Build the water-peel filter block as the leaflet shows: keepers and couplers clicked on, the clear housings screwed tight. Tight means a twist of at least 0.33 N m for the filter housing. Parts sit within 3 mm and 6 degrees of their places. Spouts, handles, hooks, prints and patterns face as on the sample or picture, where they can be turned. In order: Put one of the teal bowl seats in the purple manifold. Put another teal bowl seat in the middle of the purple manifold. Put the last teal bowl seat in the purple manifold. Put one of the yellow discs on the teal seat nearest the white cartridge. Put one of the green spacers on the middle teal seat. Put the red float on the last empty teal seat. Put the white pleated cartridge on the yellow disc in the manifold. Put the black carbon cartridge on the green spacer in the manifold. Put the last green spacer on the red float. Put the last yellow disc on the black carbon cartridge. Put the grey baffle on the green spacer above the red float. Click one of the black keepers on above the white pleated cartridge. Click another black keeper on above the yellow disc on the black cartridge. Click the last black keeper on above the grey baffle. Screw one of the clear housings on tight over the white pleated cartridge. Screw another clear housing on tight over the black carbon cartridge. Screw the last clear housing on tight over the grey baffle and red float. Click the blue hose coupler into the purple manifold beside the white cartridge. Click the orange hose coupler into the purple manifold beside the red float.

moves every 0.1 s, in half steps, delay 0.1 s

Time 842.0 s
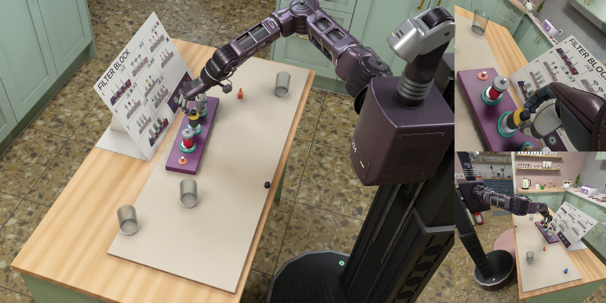C548 R483768530500600500401500483025t512521605i520558606m505558605r492533556l482533550e560702558

Ri500494500m500494500
Rt500505500i500493500m500494500
Rt500505500i500493500m500494500
Rt500500499i500499499m500494499
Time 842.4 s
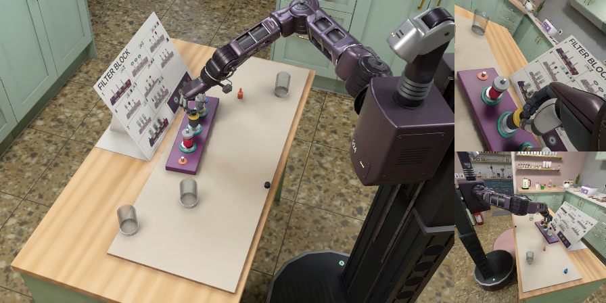C548 R483768530500600500401500483013t512526605i520552606m505551606r492533556l482533550e560702558

Rt501504499i499495498m500498499
Rt501511497i499492498m500497498r500501499l500500499
Rt502515495i499490497m500495497r500500497l500500498
Rt501514496
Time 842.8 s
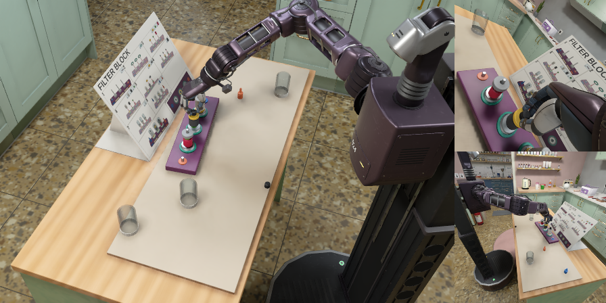C548 R483768530500600500401500483011t512526605i520550606m505549605r492534556l482533550e560702558

R497502495i498491497l501500498
R497498495t502513496r500500498l501500498
Rr500500498
hold
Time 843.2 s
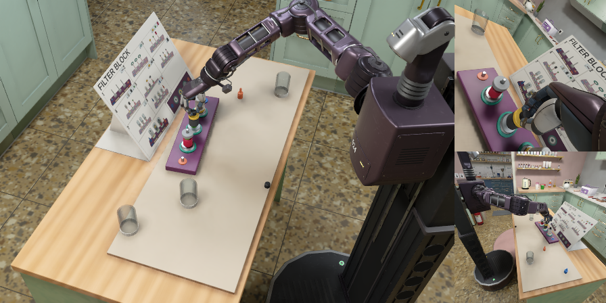C548 R483768530500600500401500483009t512527605i521549606m505548605r492533553l483533548e560702558

Rt502515495i497490496r500500498l500500498
Rt502517494m500494497r500500498
Rt503518494i497489496m499493497r500500498l500500498
Rr500501498l500501498
hold
Rm500494497
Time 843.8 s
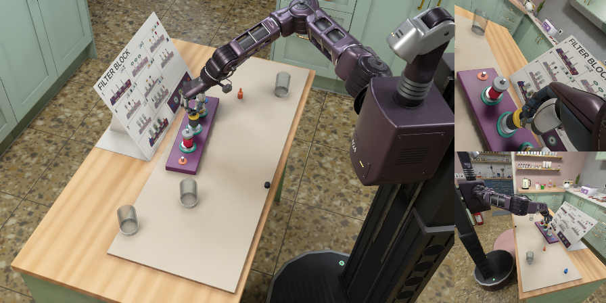C548 R483768530500600500401500483008t512527605i521550606m504547605r492534549l482534544e560702558

hold
Rt502510497i499493498m500497499
R497502495t500501500i500499500m499500500
Rt500498500i500502500m500502500
R499502496t500496500i500504500m500504500
R501494496t500492499i500511499m500510500r500500502l500500501
R503482495500498498500t500491499i499510499m500510500l500499503
R509474486500494500500t500496500i499507499m501508500r500501504
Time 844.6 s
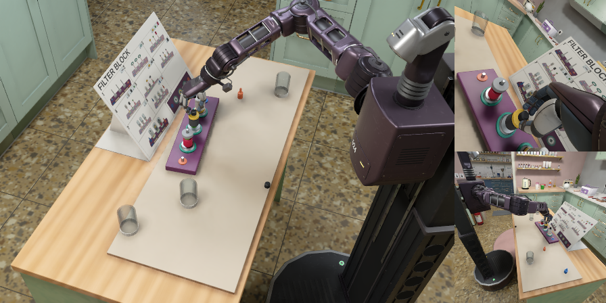C548 R483766530500600500401500483022t512521605i521556606m504554605r492534549l482534544e560701558

R520476476500490500500i499502500r500500503l501498503
R531486464500484498500i500499500r500500503l500500503
R544502451500476498500i500499500
R555518441500470500500r500500502l500501502
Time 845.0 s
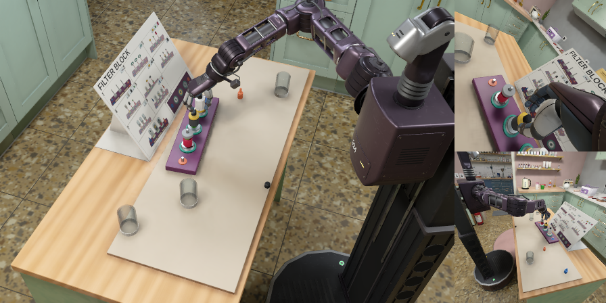C548 R489761525500600500404500473029t512518605i520560606m505560605r492534553l482532548e564701560

R565530433500466500500
R570536426500464498500l500500501
R573538423500464498500r500500501
R571538424500464498500
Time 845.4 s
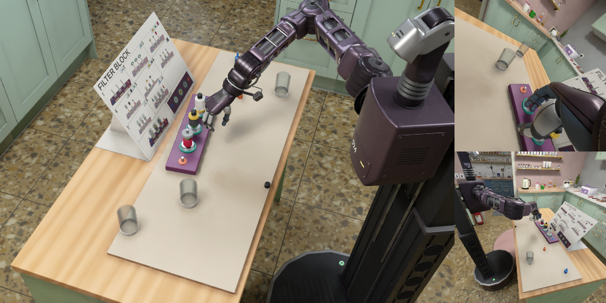C548 R504767511500600500413500450029t512519605i520560605m505560605r492534555l482533550e568703561

R571540424500462498500
R571540424500462498500
R573540424500464498500
R573538424499464498500
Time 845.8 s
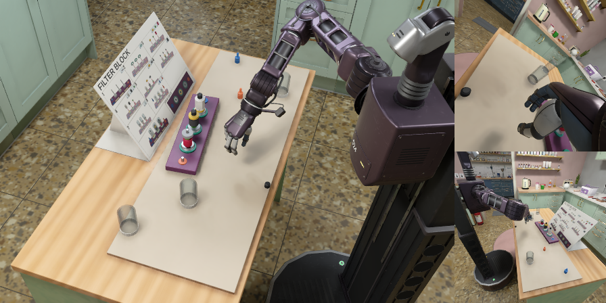C548 R520774496500600501430501428029t512519605i520560605m505560605r492534555l482533550e566705561

R570536428499464498500
R562534436500468500500
R551530446500474500500
R539524458500480498500
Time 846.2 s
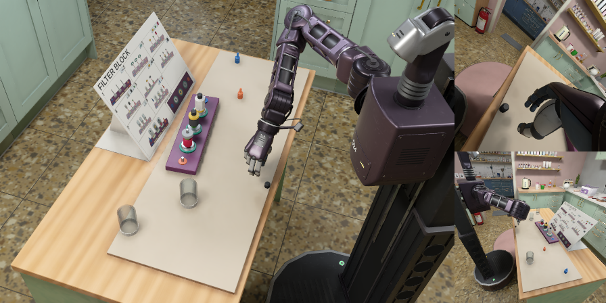C548 R534781482499600500450500413029t512519605i520560605m505560605r492534555l482533550e559709558

R525516471500486498500
R512510482
hold
R499504496500498500500
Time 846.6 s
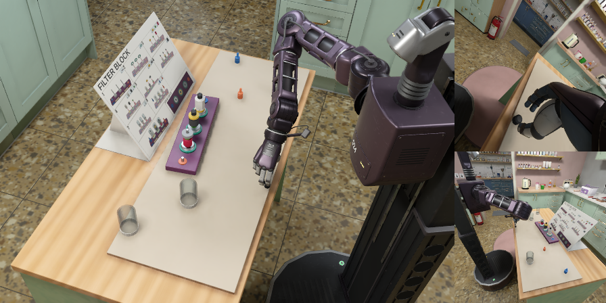C548 R540783477500600500457500410029t512519605i520560605m505560605r492534555l482533550e554711555

hold
hold
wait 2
R497516497
R497526497
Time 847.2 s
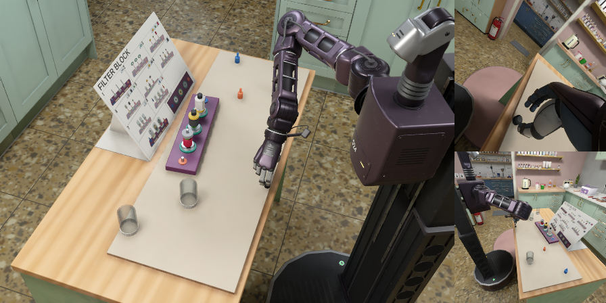C548 R540783477500600500458500409029t512519605i520560605m505560605r492534555l482533550e554711555

R499530498
R499528496
R499524496e541514518
R497518497
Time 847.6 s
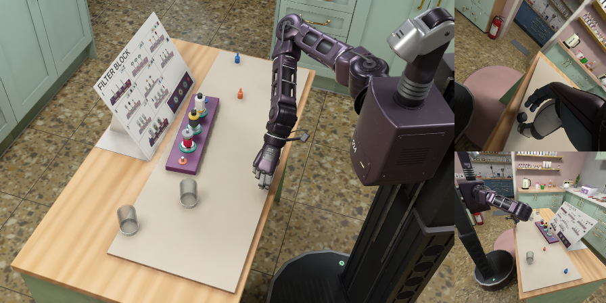C548 R539788478500600500458500409029t512519605i520560605m505560605r492534555l482533550e553714554

R498512500500502500500
hold
hold
hold
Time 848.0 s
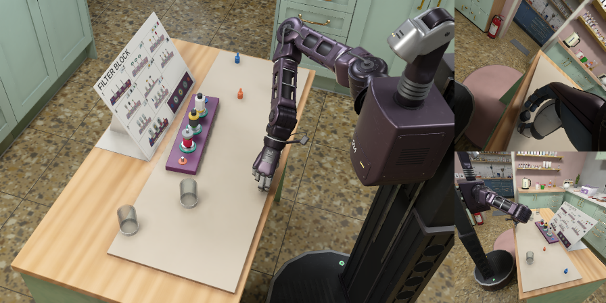C548 R539790478500600500457500410029t512519605i520560605m505560605r492534555l482533550e554717554

Rt501506500i500494500m500495500
hold
Rt500506500i500494500
Rt500505500i500494500m500495500
Rt500505500i500494500m500495500
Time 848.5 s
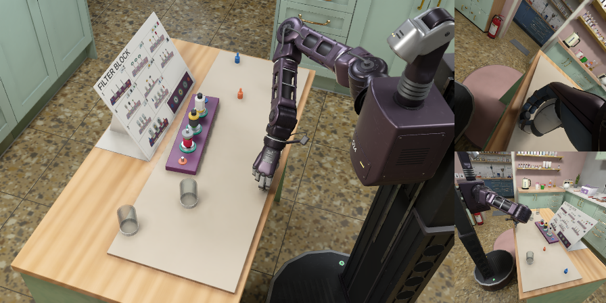C548 R539790478500600500457500410017t513525605i520554606m505555605r492534555l482533550e554717554

Rt500505500i500494500m500495500
Rt500501499i500499499m500495500
Rt500505498i499497498m500499499
Rt501512496i498494498m500497498r500500499l500500499
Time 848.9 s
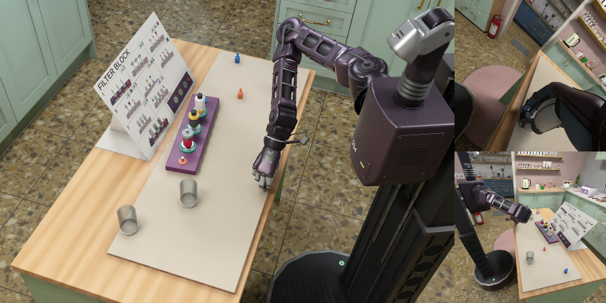C548 R539790478500600500457500410012t512526605i521550606m505550606r492534555l482533550e554717554

Rt502518495i498492498m500495497r500500497l501500498
R495498497t502513496i499493498m500495498
R492488498500502498500l501500498
R480478506500506498500i499492497r499500498l500500498
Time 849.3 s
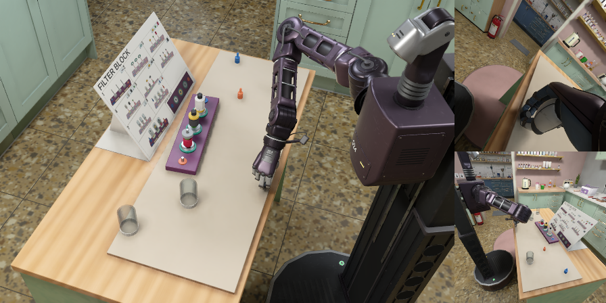C548 R539789478500600500457500410010t512528604i520550606m505551605r492534553l483533548e554716554

R464470514500512500500r499500498
R445466524500520500500
R428466535502526500500t502513496m499494498r500500498l500501498
R416466542502530500500r500500498
